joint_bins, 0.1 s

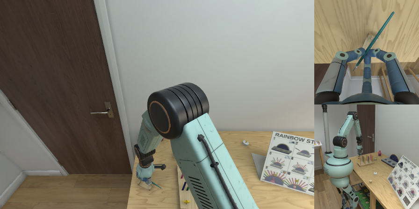R joints -20 37 119 2 21 -117, 385 158 62, -3 3 -100, -71 71 4, 4, tips 0 -12 147, 7 6 145, -6 6 145. Torso joints 317. Base. Head -15 35. Camera 53 187 787, 79 -22 -57, -27 -96 0

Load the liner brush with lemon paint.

139 127 122 142 143 127 0 128 128 128 128 128 128 128 128 128 128 128 128 128 128 128
